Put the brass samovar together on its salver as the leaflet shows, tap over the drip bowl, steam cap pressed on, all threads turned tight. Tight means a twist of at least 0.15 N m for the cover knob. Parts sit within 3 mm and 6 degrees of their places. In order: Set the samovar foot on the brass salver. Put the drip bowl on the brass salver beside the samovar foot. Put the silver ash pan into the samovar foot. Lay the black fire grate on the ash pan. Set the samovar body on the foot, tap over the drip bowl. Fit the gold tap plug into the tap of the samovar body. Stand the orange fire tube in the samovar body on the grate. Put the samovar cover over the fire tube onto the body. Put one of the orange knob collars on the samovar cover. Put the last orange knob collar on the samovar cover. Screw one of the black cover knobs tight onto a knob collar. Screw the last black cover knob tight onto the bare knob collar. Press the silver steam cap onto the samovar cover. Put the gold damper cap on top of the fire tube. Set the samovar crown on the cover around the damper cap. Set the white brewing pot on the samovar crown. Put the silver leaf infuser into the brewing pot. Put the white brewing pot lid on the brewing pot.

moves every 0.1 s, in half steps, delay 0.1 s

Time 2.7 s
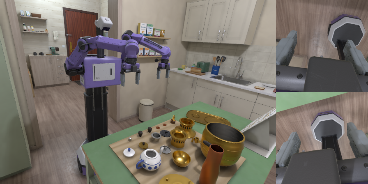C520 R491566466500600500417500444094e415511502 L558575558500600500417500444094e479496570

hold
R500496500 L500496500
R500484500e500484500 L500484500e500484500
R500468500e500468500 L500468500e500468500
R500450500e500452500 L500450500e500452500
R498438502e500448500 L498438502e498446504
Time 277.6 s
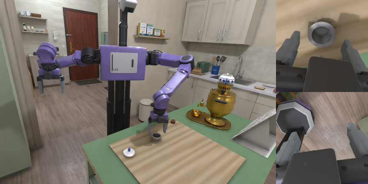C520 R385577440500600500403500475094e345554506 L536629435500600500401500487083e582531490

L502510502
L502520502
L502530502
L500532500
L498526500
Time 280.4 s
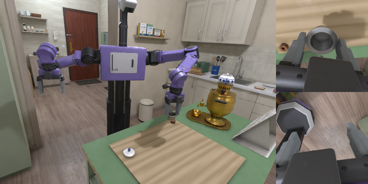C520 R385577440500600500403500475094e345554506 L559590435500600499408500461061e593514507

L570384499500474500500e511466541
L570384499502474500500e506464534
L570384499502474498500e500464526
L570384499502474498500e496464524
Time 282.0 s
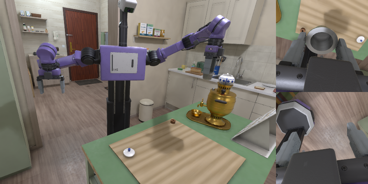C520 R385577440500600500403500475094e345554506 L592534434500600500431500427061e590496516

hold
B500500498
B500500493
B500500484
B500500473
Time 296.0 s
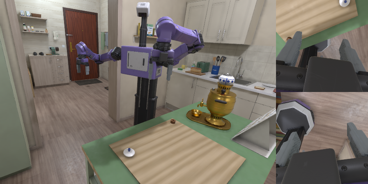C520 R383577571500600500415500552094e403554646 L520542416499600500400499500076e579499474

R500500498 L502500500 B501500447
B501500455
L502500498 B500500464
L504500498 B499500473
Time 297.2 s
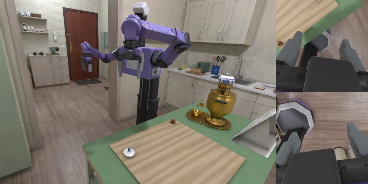C520 R383577593500600500425500566094e415554664 L492542417499600500401499517076e561499464

hold
L500516496500500500460
L502536494500502500460
L505570490500504500460
L507598486500506500488
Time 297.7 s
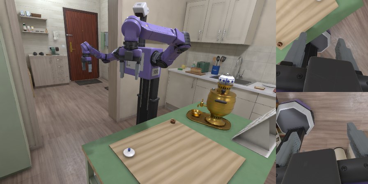C520 R382577593500600500425500566094e415554664 L492546417499600500402499518034e561501464

L507620480500508500500e511550481
L508632478500510500500e508556478
L508636478500512500500e505558480
L507636480498512500500e501554482
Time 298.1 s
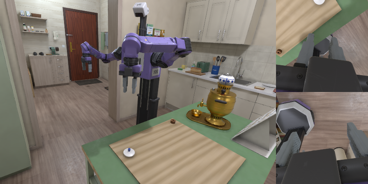C520 R383577593500600500425500566094e415554664 L493566413500600501403500522032e562509460

L507636480498512500500e493552483
L507636480498510500500e489552485
L507636480500510502500e485550487
L507636480500510502500e479554486
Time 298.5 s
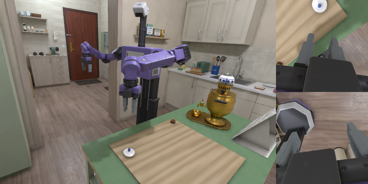C520 R383577593500600500425500566094e415554664 L495589410500600501404500529032e560518458

L508636478498512502500e473558486
L506634478498512500500e471560492
L505624480498510500500
L505608484498508500500
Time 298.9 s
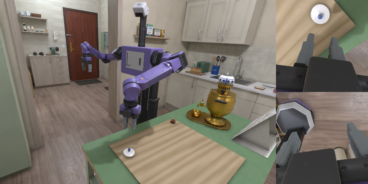C520 R383577593500600500425500566094e415554664 L496613407500600501406500535032e555528456

L505584488
L503562490498504502500
L502542494
L500526496
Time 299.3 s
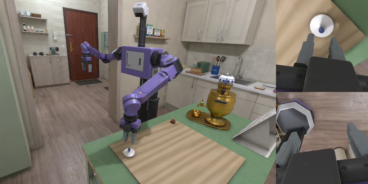C520 R382577593500600500425500566094e415554664 L496627404500600500407500538032e551534455

L500512496
L500506498
hold
hold
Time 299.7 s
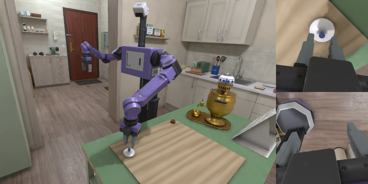C520 R382577593500600500425500566094e415554664 L497630404500600500408500538032e550535456

hold
L500512500
L500526500
L500538502
L500540500
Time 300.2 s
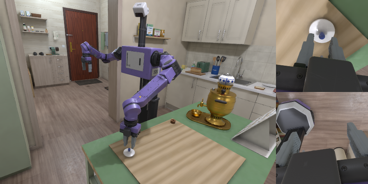C520 R383577593500600500425500566094e415554664 L497632404500600500408500538032e549537456

L500534502
L500524500
hold
L500504500500500500500
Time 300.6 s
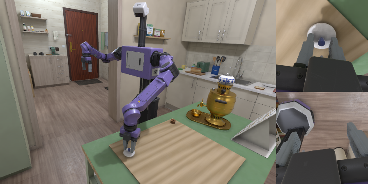C520 R383577593500600500425500566094e415554664 L497638404500600500408500538032e547540456

L500502500
L500500500500500500468
hold
hold
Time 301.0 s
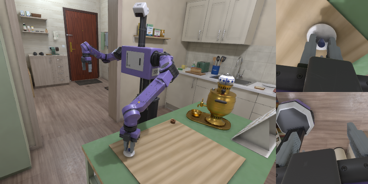C520 R383577593500600500425500566094e415554664 L496638404500600500408500538013e547540456

hold
L500498500
L500484500e510498499
L502466500
L508434503
L514408507
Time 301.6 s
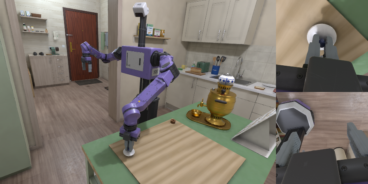C520 R382577593500600500425500566094e415554664 L497635404500600500408500538013e550538456

L521386512
L527374514e568438507
L531370516e569444511
L531368516e565450515
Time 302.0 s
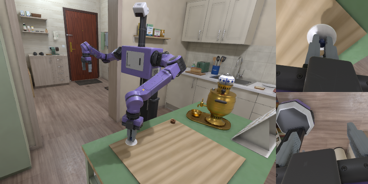C520 R382577593500600500425500566094e415554664 L500616406499600499408500538013e561527456

L531370516e561454518
L531370516e555460520
L531370516e549464520
L531368516502502498500e543464521
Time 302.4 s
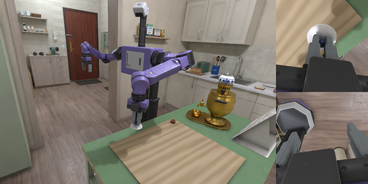C520 R383577593500600500425500566094e415554664 L505594408499600499408500538013e571519460

L531368516e537466521
L531368516e533470520
L531370516
L531370514
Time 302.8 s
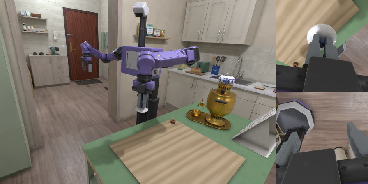C520 R383577593500600500425500566094e415554664 L510571411499600500408500539013e578514463

L531370516
L529370514
L527380514
L523396512e499468512
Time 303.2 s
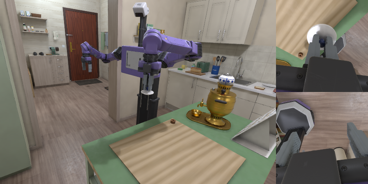C520 R383577593500600500425500566094e415554664 L516549414499600500408500539013e580508466

L517424509
L512448507
L508472503
hold
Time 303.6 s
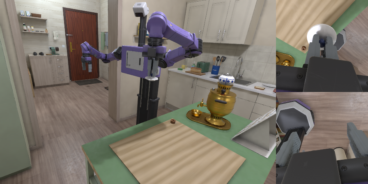C520 R383577593500600500425500566094e415554664 L518537415500600500408500539013e580504468

hold
hold
hold
B500500504
B500500513
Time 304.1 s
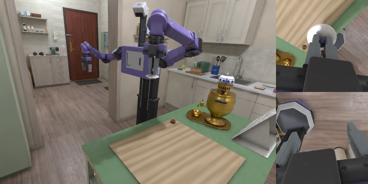C520 R382577592500600500425500566094e414554663 L519536415500600500408500539013e580504468

L500500500 B500500524
L502500500 B500500534
R502498496 B500500542
L504500500 B500500551
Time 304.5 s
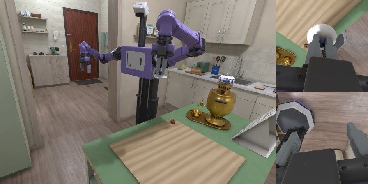C520 R382577578500600500418500557094e408554654 L536536417500600500404500529013e590504474

L504500500 B500500559
B500500566
B500500572
B500500577
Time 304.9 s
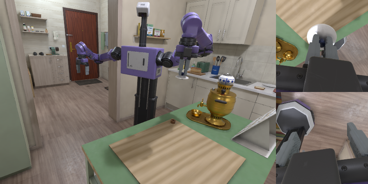C520 R384577556500600500410500543094e396553633 L563536422500600500401500513013e608504489

R500500498 L502500500 B500500582
B500500584
B500500586
B500500587
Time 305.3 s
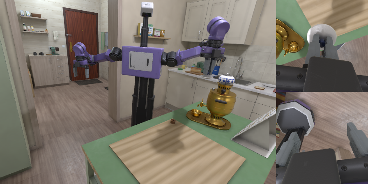C520 R394577526500600500402500521094e387553603 L600536438500600500401500489013e628504514

L500498502 B500500587
B500500585
B500500581
B500500578
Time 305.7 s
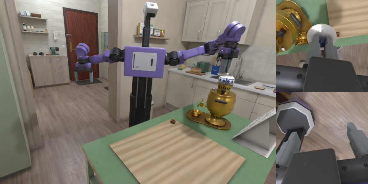C520 R411577498500600500400500497094e386553572 L632536462500600500406500466013e641504542

R500500502 B500500573
B501500567
B501500559
B500500552
